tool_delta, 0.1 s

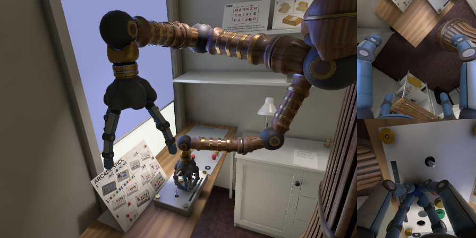R -6 804 916, 0 100 0, -24 0 97, 20, tips 0 -19 178, 19 -1 177, 1 21 178, -19 0 178. L -133 273 505, 0 100 0, 47 0 88, 195, tips 0 110 179, 110 0 179, 0 -110 179, -110 0 179. Base. Camera 1722, -3 39 92, 100 7 0

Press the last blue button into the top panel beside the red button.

R500500499500500500485t500506497i491499495m500490495r508500496 L501500500 B500500500
